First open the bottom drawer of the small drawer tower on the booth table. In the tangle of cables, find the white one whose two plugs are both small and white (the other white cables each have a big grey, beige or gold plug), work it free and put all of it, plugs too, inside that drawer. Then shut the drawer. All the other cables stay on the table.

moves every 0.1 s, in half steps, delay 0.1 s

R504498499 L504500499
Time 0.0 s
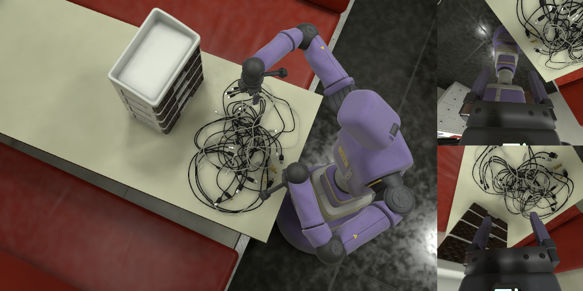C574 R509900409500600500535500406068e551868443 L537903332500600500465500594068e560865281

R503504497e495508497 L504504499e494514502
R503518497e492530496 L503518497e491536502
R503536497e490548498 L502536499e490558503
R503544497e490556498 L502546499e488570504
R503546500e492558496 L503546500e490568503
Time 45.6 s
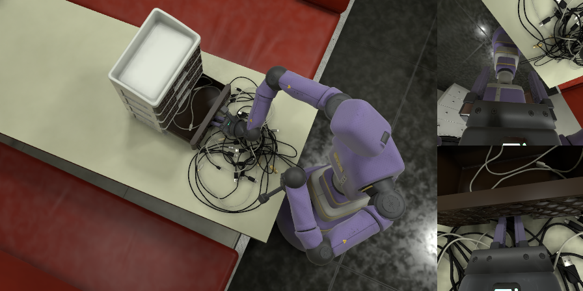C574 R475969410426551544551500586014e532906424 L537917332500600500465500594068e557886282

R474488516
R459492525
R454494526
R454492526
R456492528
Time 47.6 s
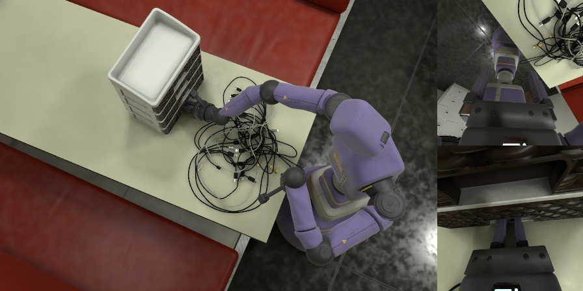C574 R450969425426551544551500586014e528909415 L537917332500600500465500594068e557886282

R551446471486500476527
R553438470483500470500
R553438470483500470517
R552438469482500468500
R552436469482500468514
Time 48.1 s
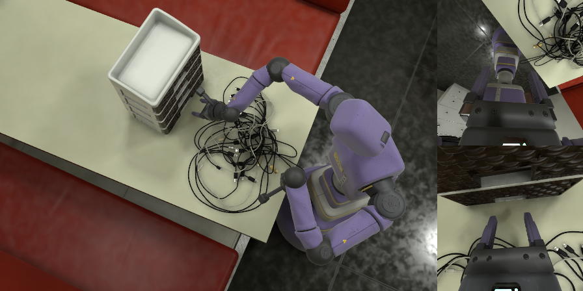C574 R463955417438570536551500586054e534896429 L537917332500600500465500594068e557886282

R555436469481500469500
R551440471482500471500
R533462481489500480500
hold
R503496497
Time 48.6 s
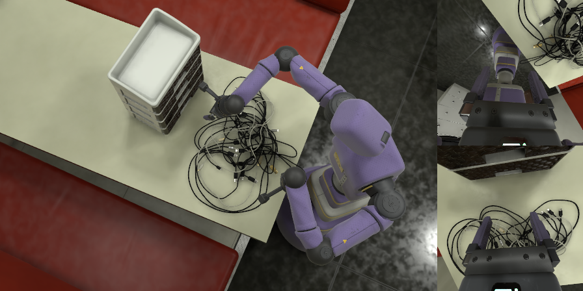C574 R475940410459588524551501586068e538889434 L537917332500600500465500594068e557886282

hold
hold
hold
R503498500
hold
hold
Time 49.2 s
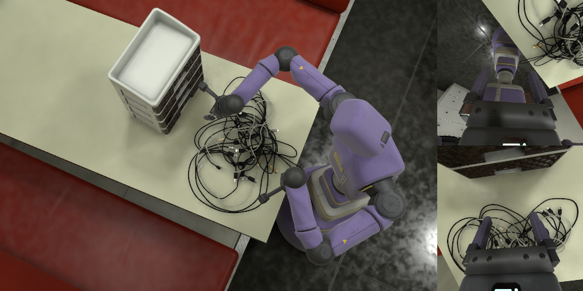C574 R475940410459588524551500586068e538889434 L537917332500600500465500594068e557886282

hold
hold
hold
hold
hold
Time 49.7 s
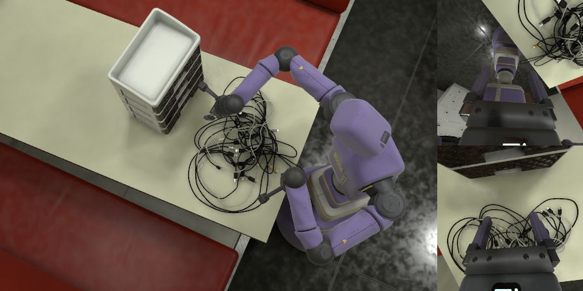C574 R475940410459588524551500586068e538889434 L537917332500600500465500594068e557886282

hold
hold
hold
hold
hold
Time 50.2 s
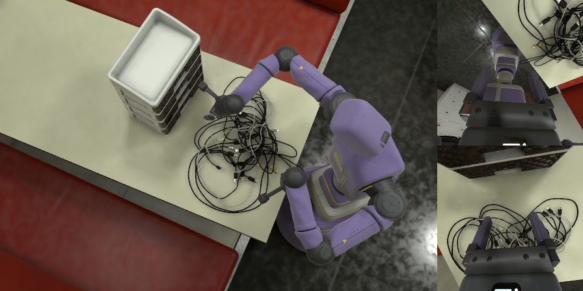C574 R475940410459588524551500586068e538889434 L537917332500600500465500594068e557886282

done
